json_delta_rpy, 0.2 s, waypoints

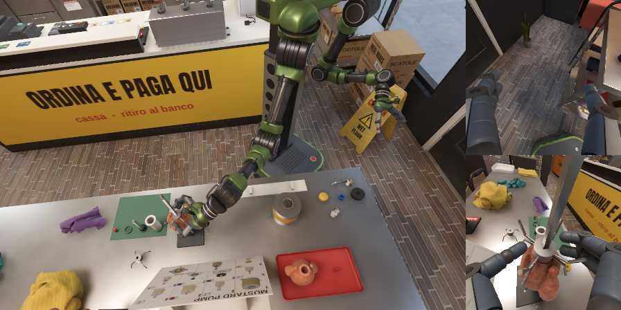R 169 -935 1031, -72 -58 -39, -68 69 24, 45, tips 0 -32 130, 12 31 131, -12 31 131. L 466 118 913, 76 -21 -61, -26 -97 1, 126, tips 0 75 145, 12 -74 146, -12 -74 146. Base. Camera 575 -914 1830, -47 32 -82, 65 75 -8

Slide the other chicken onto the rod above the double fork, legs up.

{"right": {"position": {"x": -0.3, "y": 0.1, "z": 8.4}, "thumb": {"thumb_x": 0.0, "thumb_y": 0.0, "thumb_z": -0.1}, "index": {"index_x": 0.0, "index_y": 0.3, "index_z": -0.1}, "middle": {"middle_x": 0.0, "middle_y": 0.8, "middle_z": -0.1}}, "left": {"position": {"x": 0.1, "y": 0.1, "z": 0.0}, "thumb": {"thumb_x": 0.0, "thumb_y": 0.3, "thumb_z": -0.1}, "index": {"index_x": 0.0, "index_y": -0.4, "index_z": -0.1}, "middle": {"middle_x": 0.0, "middle_y": -0.4, "middle_z": -0.1}}, "base": {"forward": 0.0, "left": 0.1, "turn_left": 0.0}}
